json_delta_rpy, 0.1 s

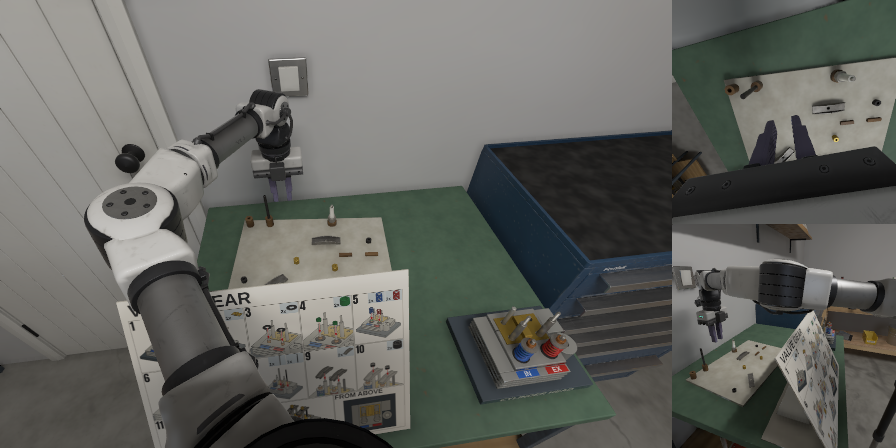R 883 37 150, 1 0 -100, 0 -100 0, 22. Base. Camera 251 -11 658, 71 -10 -70, -13 -99 0

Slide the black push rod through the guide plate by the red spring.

{"arm": {"position": {"x": 11.3, "y": 12.8, "z": -1.0}, "rotation": {"roll": 0.1, "pitch": 0.4, "yaw": 0.0}}}
